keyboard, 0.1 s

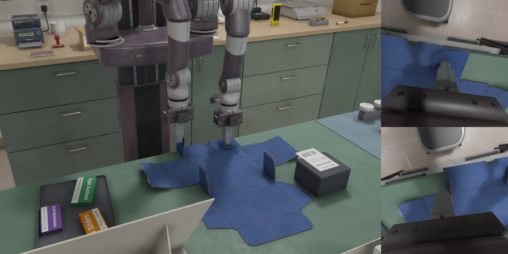R -37 620 1099, 0 100 0, 93 0 38, 0. L 139 667 1170, 0 100 1, 93 0 37, 0. Base. Camera 689, 0 46 89, 100 -1 0

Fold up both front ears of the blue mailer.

R> d12 f11 w5
